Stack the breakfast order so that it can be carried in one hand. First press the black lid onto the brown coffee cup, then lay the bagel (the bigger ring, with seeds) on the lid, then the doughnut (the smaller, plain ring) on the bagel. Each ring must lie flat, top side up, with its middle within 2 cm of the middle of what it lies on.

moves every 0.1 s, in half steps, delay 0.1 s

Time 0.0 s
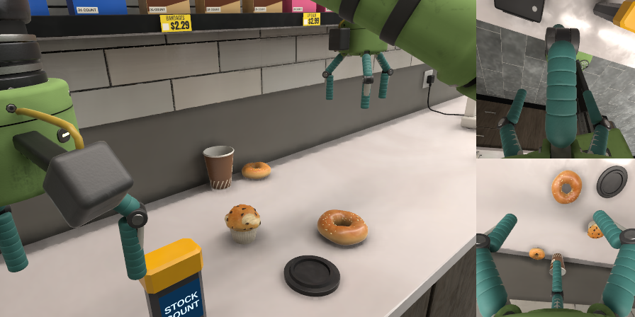C521 R555534405500600500485500401102e512480350 L464542295500600500515500599102e483494228

hold
R489504507503494497500
R473512519510486495500
R450522533518476491500
R434528545523470486500
R424532550526464485500
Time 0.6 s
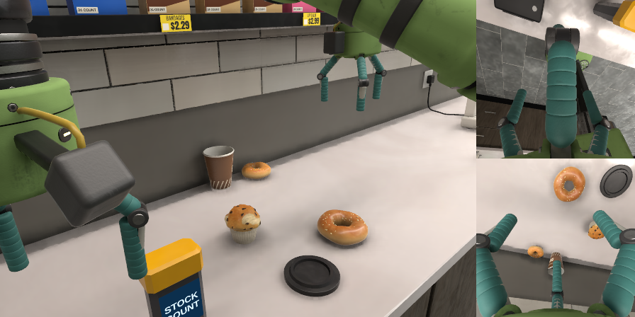C521 R552536408502600504491504401102e510482348 L465542295500600500515500599102e483494228

R418532554528462484500
R418534554528460484500
R420534555528460484500
R420534555528460484500
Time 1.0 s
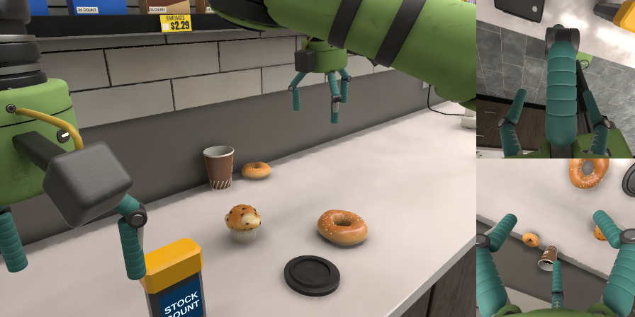C521 R539541416509598519512518402102e504489342 L464542295500600500515500599102e483494228

R418534554528462484500
R416532556530462484500
R416534554530460484500
R418534554530460484500
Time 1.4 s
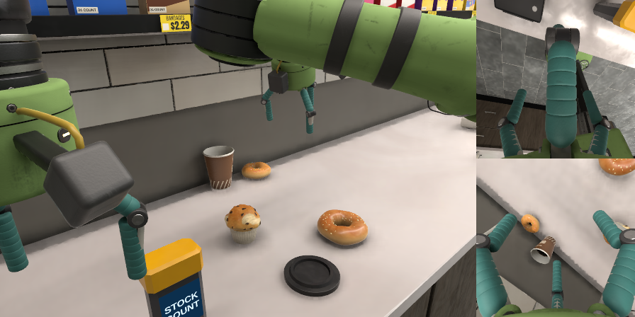C521 R527546425512593536534530411102e499497338 L464542295500600500515500599102e483494228

R419536552528460484500
R418536554528460484500
R416536554528460484500e492550493
R418536554530460484500e494550494
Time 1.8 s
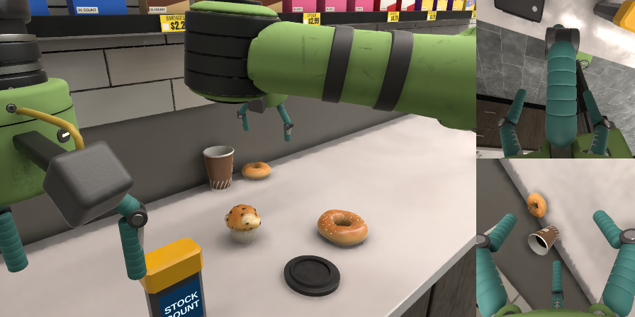C521 R514551433510585552555538426102e497506335 L464542295500600500515500599102e483494228

R419536552530460484500e495550494
R419540552530462484500
R419540552528462484500
R419542552528462485500
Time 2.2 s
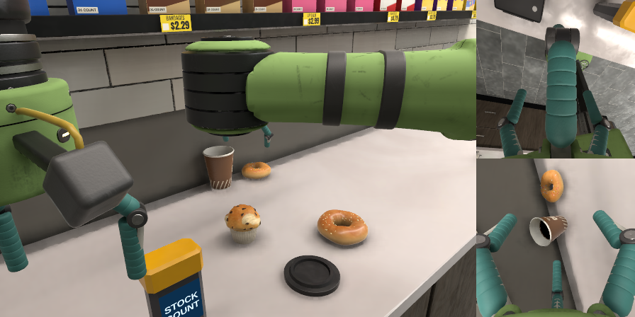C521 R501557442505575566573542446102e496514334 L464542295500600500515500599102e483494228

R421542551528460484500
R429538547528464485500
R440532540523468488500
R458522527517478493500
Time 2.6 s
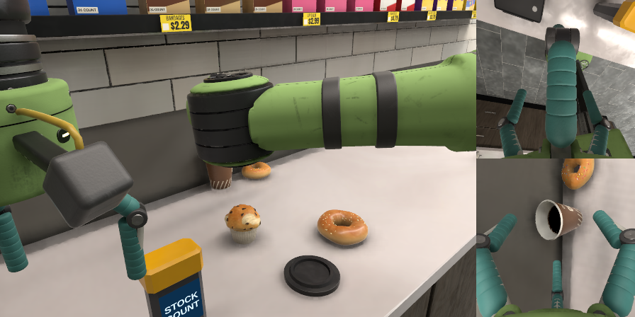C521 R488564450496564576586541469102e497524336 L464542295500600500515500599102e483494228

R476512516
hold
hold
hold
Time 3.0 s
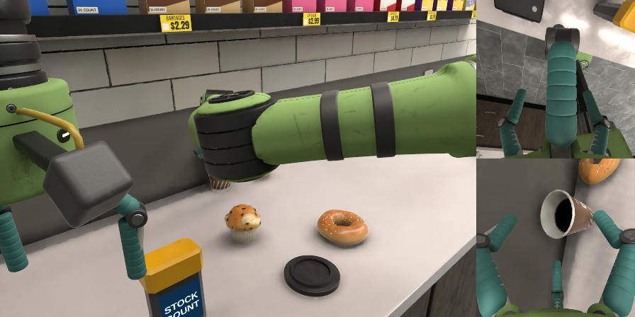C521 R483567453491559580589540480102e498528338 L464542295500600500515500599102e483494228

R501502503
R498512514
R496526526502502501500
R494540540502504501500
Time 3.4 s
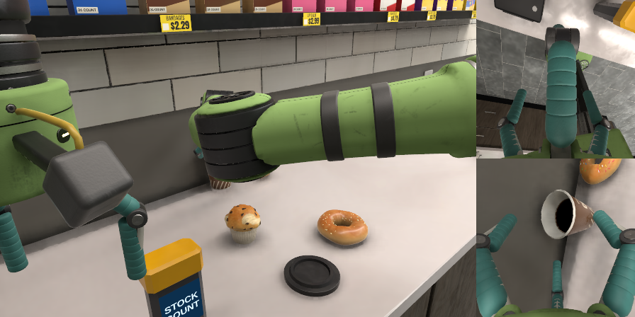C521 R483567453491559580589541481102e498528339 L464542294500600500515500599102e483494228

R491550550504504501500
R492552552
R492552552502502501500
R493550550
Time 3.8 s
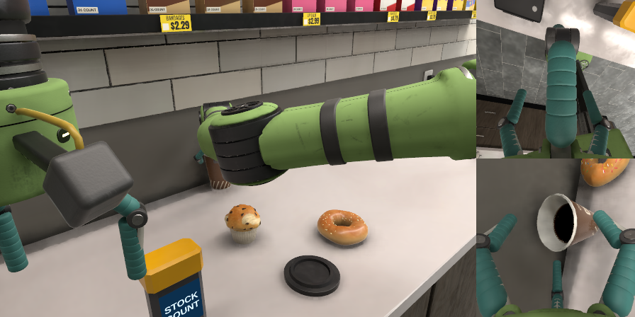C521 R482574460492558581589541479102e502533346 L464542295500600500515500599102e483494228

R494548548
R495542542
R498534535
R498526527
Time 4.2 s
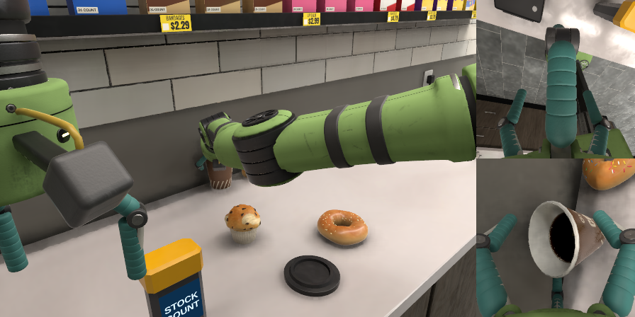C521 R481582468493558582589541479102e509538357 L464542295500600500515500599102e483494228

R498520520
R498512512
hold
hold
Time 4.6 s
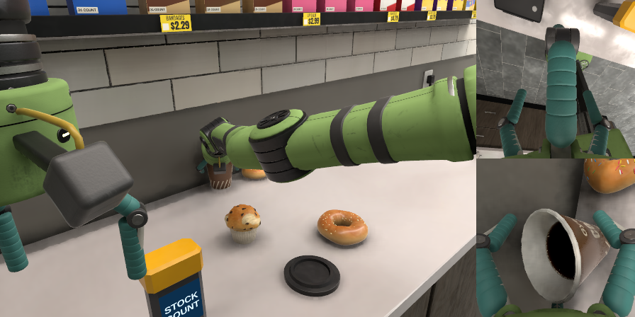C521 R480585472493557582589541479102e515540363 L464542295500600500515500599102e483494228

R499500502500500500478
hold
R500500500
hold
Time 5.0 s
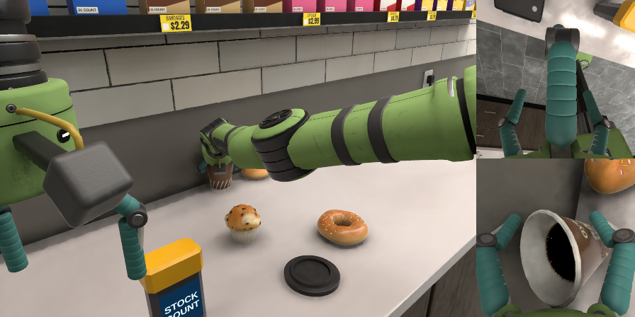C521 R480586472493557582589541479085e515540364 L464542295500600500515500599102e483494228

hold
hold
hold
Re494492500
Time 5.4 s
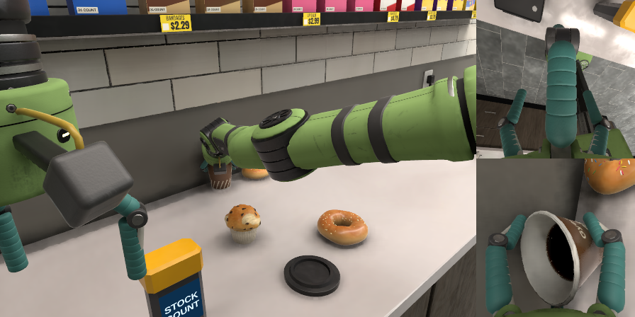C521 R480586472493557582589541479081e515540364 L464542294500600500515500599102e483494228

Re492482500
Re491474501
Re492470504
Re494470506
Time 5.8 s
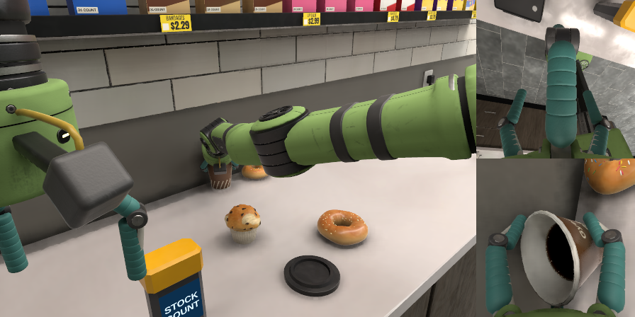C521 R481586472493557582589541479081e514538364 L464542294500600500515500599102e483494228

Re496470507
Re498472508
Re500474508
Re501476509
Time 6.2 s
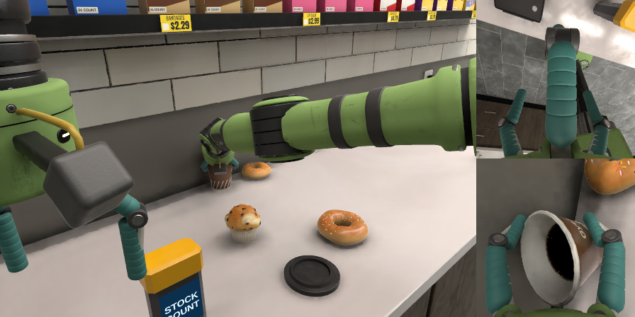C521 R481586472493557582589541479081e513533365 L464542294500600500515500599102e483494228

Re503476511
hold
Re505480512
hold
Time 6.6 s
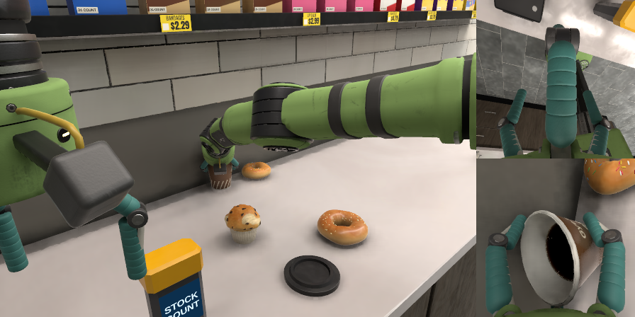C521 R481586472493557582589541479081e513530366 L464542294500600500515500599102e483494228

Re507478513
hold
Re509480513
R498502499
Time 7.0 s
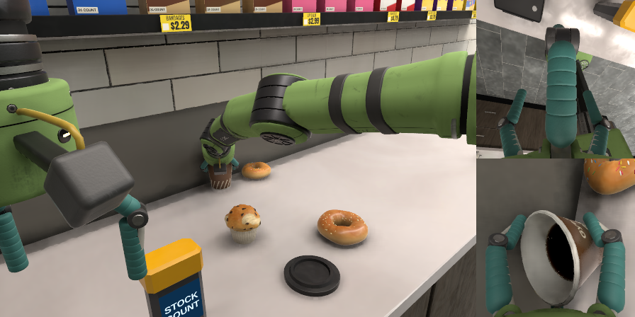C521 R481586472493557582589541479081e514527367 L464542294500600500515500599102e483494228

Re510482514
hold
R498502499498500499496e512486516
R501496498e505480506
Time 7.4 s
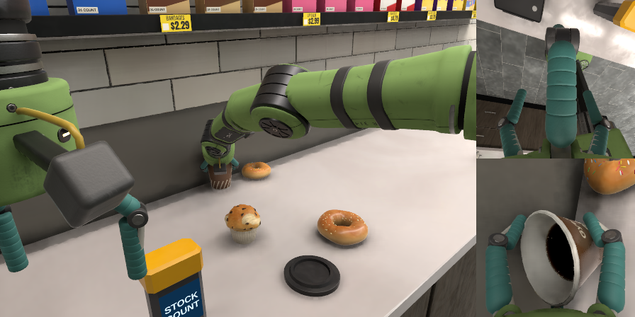C521 R481586472493557582589541479081e515525369 L465542294500600500515500599102e483494228

R504486493e494464498
R513482485500496500500
R521478473500492500500
R534482458500488500500
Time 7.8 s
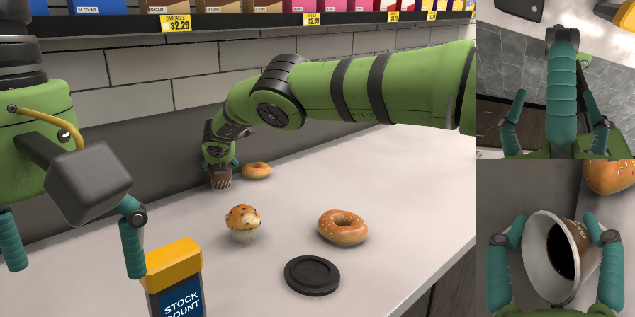C521 R481585471493558581589541479080e515521369 L464543295500600500515500599102e483494228

R546486445500486500500
R555492437500484500500
R560494435500482500500
R560496435500482500500
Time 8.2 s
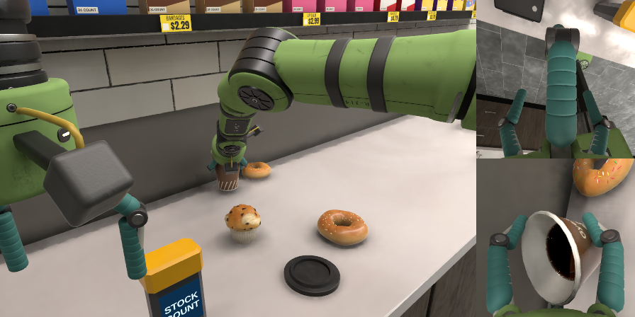C521 R487583464487558581590541486079e507513360 L464542295500600500515500599102e483494228

R560496433500480500500
R560498433500480500500
R561498431501480498500
R560500433501482498500
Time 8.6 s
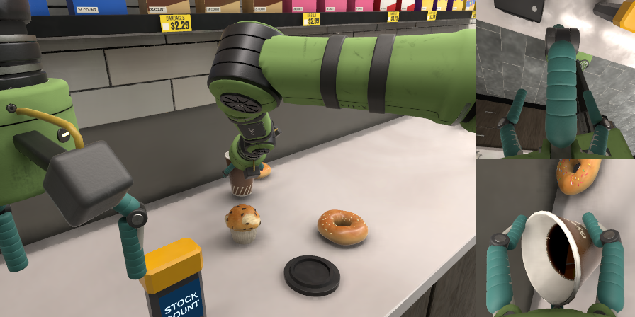C521 R496582453478558579591541496079e502511350 L464542295500600500515500599102e483494228

R559500432501482498500
R559500432500480500500
R559500432500480500500
R557500436500482500500
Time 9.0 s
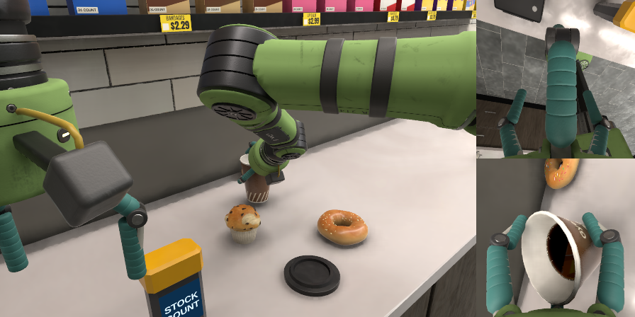C521 R505582443470558576591541505079e499512344 L464542295500600500515500599102e483494228

R552502441500482500500
R542506452501486498500e496524492
R532512464501488498500e498528499
R522518475
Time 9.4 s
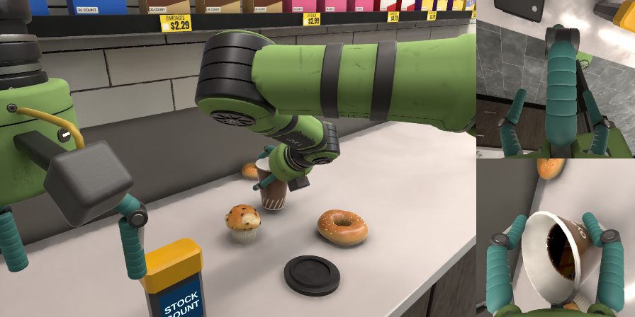C521 R513582433462558573590541514079e499514343 L464542295500600500515500599102e483494228

R515522486
R509518492
R503512497
hold
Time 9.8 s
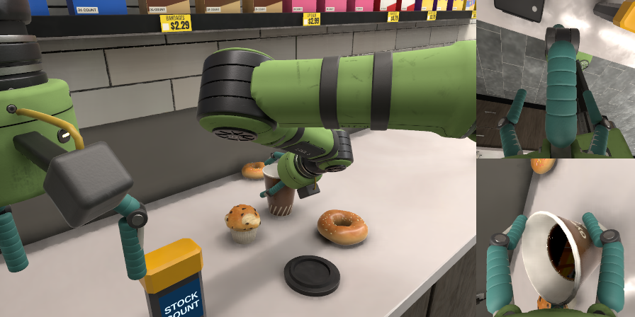C521 R516585430461558572590541517079e498518343 L464542295500600500515500599102e483494228

hold
hold
R500500500
hold
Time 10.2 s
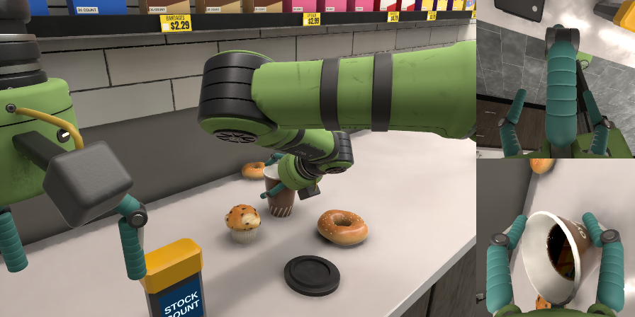C521 R516585430461557572590541517079e499518343 L464542294500600500515500599102e483494228

hold
hold
hold
hold
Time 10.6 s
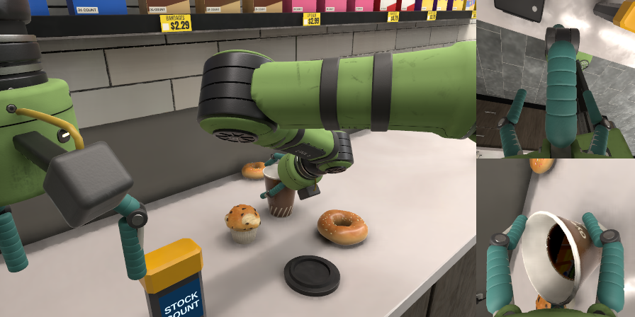C521 R516585430461558572590541517079e498518343 L464542295500600500515500599102e483494228

hold
hold
hold
R500500500500500500523
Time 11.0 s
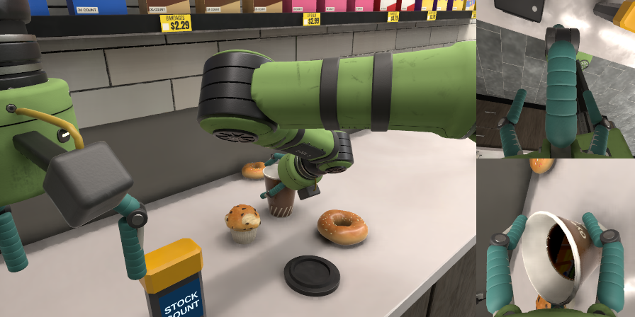C521 R516585430461557572590541517079e498518343 L464542295500600500515500599102e483494228

hold
hold
hold
hold
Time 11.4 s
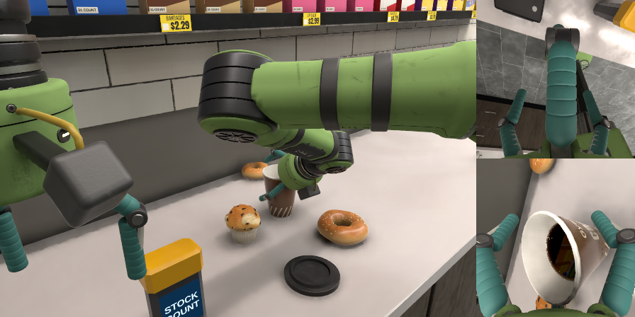C521 R516585430461557572590541517102e498518343 L464542295500600500515500599102e483494228

hold
hold
hold
R509488486
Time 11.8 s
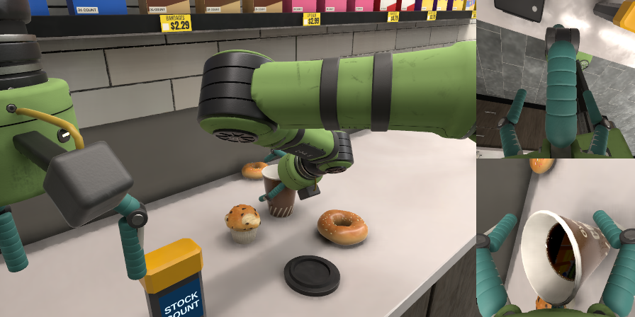C521 R516585430461558572590541517102e498518343 L464542295500600500515500599102e483494228

R515474471
R524456455495496496500
R529446448488492490500
R529442440478488483500
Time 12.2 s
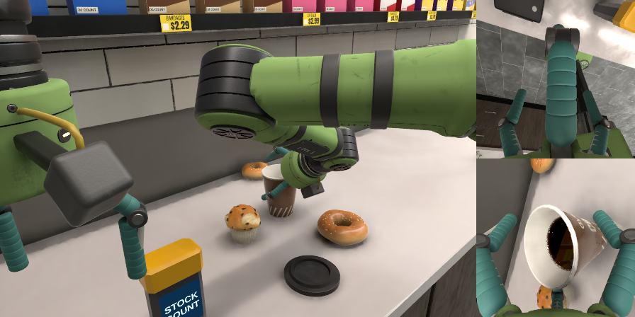C521 R518582426461558571590540517102e498516341 L464542295500600500515500599102e483494228

R529448434472484477500
R525462426466482473500
R518480420465480470500
R511496416466480469500
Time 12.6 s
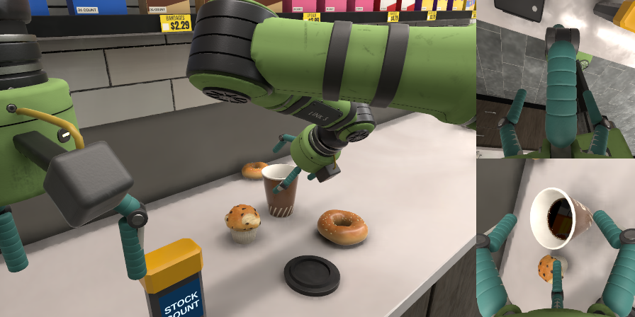C521 R523574416462570560592533519102e498504338 L464542295500600500515500599102e483494228

R507508416466480469500
R504518418466480469500
R506526420464480468500
R506536414466482469500
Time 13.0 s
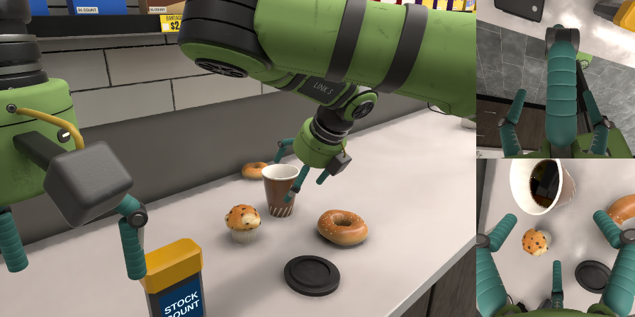C521 R524574403470585542595521524102e498498332 L464542294500600500515500599102e483494228

R506548406467482471500
R506562393467482471500e486532443
R506576385467482471500e487542441
R506582387467482471500
